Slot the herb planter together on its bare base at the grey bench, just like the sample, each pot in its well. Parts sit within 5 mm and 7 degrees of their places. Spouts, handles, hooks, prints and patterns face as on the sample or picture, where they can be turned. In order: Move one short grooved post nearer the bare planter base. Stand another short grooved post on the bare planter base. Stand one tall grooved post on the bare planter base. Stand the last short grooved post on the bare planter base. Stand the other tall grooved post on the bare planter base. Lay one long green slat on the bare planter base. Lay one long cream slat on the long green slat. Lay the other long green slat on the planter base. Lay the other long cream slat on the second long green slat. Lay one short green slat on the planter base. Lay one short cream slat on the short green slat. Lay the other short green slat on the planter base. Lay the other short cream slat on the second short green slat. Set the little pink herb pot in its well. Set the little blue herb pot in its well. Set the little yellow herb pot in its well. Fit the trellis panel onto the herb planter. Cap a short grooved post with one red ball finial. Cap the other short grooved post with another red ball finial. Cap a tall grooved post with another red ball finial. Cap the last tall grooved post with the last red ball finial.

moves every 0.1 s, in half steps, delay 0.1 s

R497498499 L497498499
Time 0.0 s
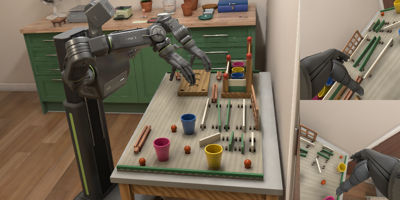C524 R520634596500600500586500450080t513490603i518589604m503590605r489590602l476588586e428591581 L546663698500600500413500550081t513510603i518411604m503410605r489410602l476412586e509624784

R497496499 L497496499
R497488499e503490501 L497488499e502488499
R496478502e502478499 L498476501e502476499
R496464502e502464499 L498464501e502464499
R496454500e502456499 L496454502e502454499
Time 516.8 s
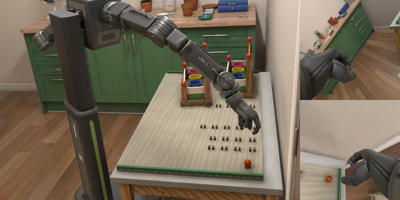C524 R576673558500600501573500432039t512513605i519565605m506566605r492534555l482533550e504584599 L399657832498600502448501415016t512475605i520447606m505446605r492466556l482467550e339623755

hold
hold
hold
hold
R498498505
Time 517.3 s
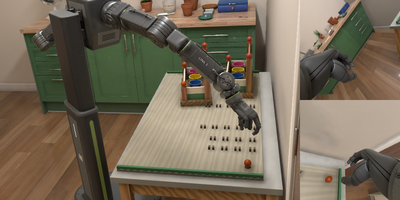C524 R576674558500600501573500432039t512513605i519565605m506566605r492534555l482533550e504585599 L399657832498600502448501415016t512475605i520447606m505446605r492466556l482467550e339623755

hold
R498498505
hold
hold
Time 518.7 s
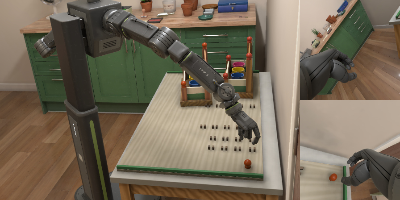C524 R576686559500600501573500432039t512513605i519565605m506566605r492534555l482533550e505596599 L399669832498600502448501415016t512475605i520447606m505446605r492466556l482467550e340634755

R497546499e500550500 L498552501e500550500
R500546500e500548500 L498550501e500550500
R498548501e500550500 L500550500e500550500
R500544500e499546498 L500544500e499548503
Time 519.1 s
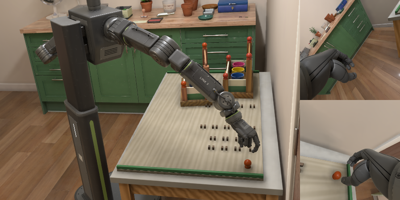C524 R576695559500600501573500432039t512513605i519565605m506566605r492534555l482533550e505605599 L399678832498600502448501415016t512475605i520447606m505446605r492466556l482467550e340643755

R498532501e496536495 L499534503e497544503
L499518503
hold
hold
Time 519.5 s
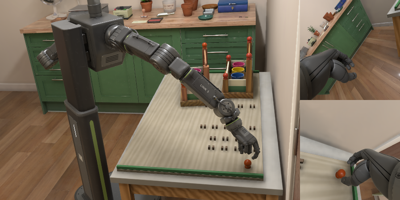C524 R576701559500600501573500432039t512513605i519565605m506566605r492534555l482533550e504612598 L399684832498600502448500415016t512475605i520447606m505446605r492466556l482467550e340650755

hold
hold
R500514500498500501500
R499526498
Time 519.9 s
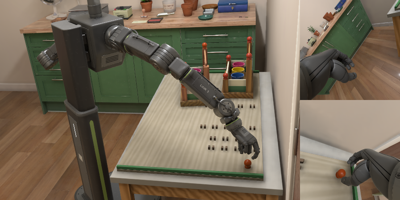C524 R576701559500600501573500432039t512513605i519565605m506566605r492534555l482533550e504612599 L399684832498600502448500415016t512475605i520447606m505446605r492466556l482467550e340650755

R499538498
R499540498
R500536500
R500526500
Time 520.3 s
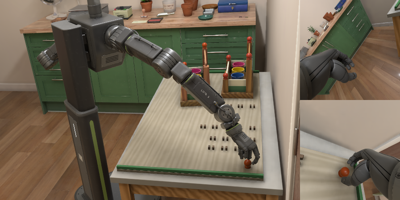C524 R576708558500600500573500432039t512513605i519565605m506566605r492534555l482533550e507618602 L399684832498600502448500415016t512475605i520447606m505446605r492466556l482467550e340650755

R500514500
hold
hold
hold
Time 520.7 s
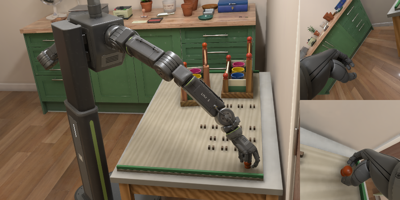C524 R576710558500600500573500432039t512513605i519565605m506566605r492534555l482533550e507621603 L399684832498600502448501415016t512475605i520447606m505446605r492466556l482467550e340650755

Rt501504500i500497500m500497500
Rt501510500i500492500m500491500
Rt500507500m500493500
Rt500507499i500497500m500497499l501500499
Rt500501500i500498500m500498500l501500500
